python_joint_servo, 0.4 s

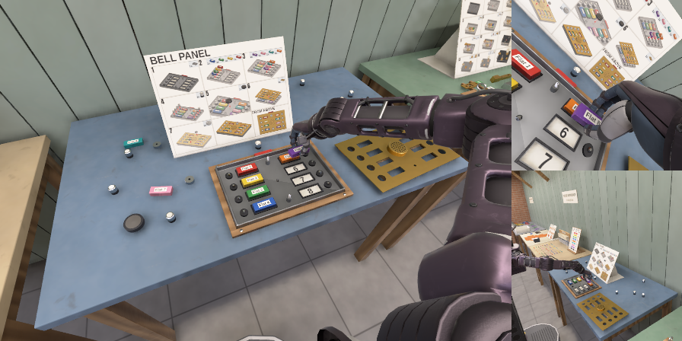R joints 97 63 -122 91 65 -33 44, 552 -331 70, 1 0 -100, 100 3 0, 19, tips 13 22 104, 20 54 106, 5 54 105, -9 36 47, -18 35 43. Torso joints 694. Base. Camera 121 -29 562, 61 -24 -76, -36 -93 0
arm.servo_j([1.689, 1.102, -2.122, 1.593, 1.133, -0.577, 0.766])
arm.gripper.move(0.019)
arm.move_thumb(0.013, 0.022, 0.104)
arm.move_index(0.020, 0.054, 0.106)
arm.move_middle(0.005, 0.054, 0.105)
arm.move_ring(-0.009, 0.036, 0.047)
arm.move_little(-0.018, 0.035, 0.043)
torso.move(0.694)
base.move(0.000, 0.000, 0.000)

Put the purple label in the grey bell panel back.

arm.servo_j([1.688, 1.101, -2.122, 1.587, 1.139, -0.573, 0.760])
arm.gripper.move(0.005)
arm.move_thumb(0.014, 0.035, 0.101)
arm.move_index(0.019, 0.046, 0.103)
arm.move_middle(0.005, 0.049, 0.103)
arm.move_ring(-0.009, 0.035, 0.047)
base.move(-0.014, 0.018, 0.000)
